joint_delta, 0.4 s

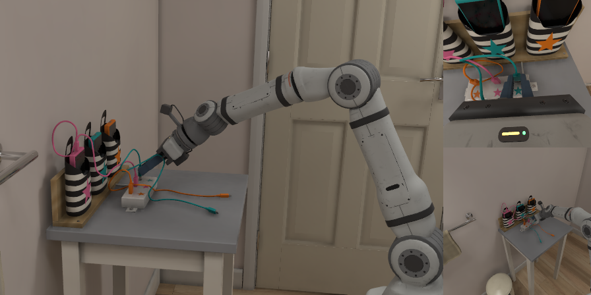R joints 6 21 94 46 23 -57, 751 -15 910, 74 20 -65, 26 -97 -1, 15. Torso joints 252. Base. Camera 48 1290 1409, 34 -90 -28, -93 -36 3

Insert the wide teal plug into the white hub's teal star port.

R500511518552481444485 B500500500
